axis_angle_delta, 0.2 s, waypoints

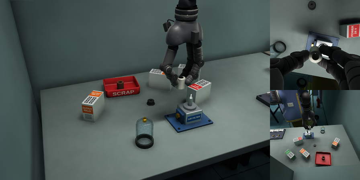R 525 74 157, 0 0 -100, -14 -99 0, 16, tips 0 -22 176, 15 17 178, -15 15 178. Camera 85 581 482, 70 -53 -48, -61 -79 -1

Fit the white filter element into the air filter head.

position: -1.6 -1.9 -0.6; rotation: -0.23 0.30 -0.92 1.9; gripper: 0.1; thumb: 0.0 1.1 -0.4; index: 0.0 -1.0 -0.4; middle: 0.0 -0.9 -0.3
